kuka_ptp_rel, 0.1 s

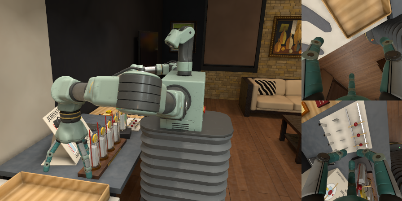R joints 116 79 -119 100 -128 97 39, 445 -551 206, 17 -18 -97, -66 71 -24, 28, tips 0 -22 146, 19 11 147, -19 11 147. L joints 1 109 0 124 -102 96 -87, 320 438 272, 0 0 -100, 0 -100 0, 142, tips 0 82 147, 71 -41 147, -71 -41 147. Torso joints 440. Base. Camera -65 1047 670, 21 -94 -26, -97 -22 1

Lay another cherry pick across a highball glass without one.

R: PTP_REL {A1 -0.91, A2 -0.24, A3 -2.78, A4 -3.10, A5 2.51, A6 -5.22, A7 -0.26}
R: GRIP(28.6)
